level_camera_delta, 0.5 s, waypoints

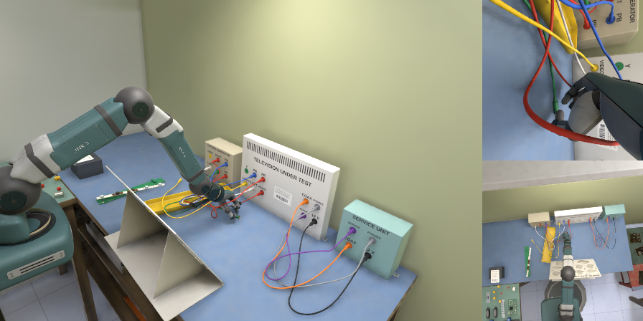R 23 707 988, 57 81 -16, 27 0 96, 7, tips 18 31 106, 18 63 108, 7 44 74. Base. Camera 720, 2 43 90, 100 -5 0

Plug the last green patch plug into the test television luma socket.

R499513500500501502501t500500500i500501500m500500500 B500500500
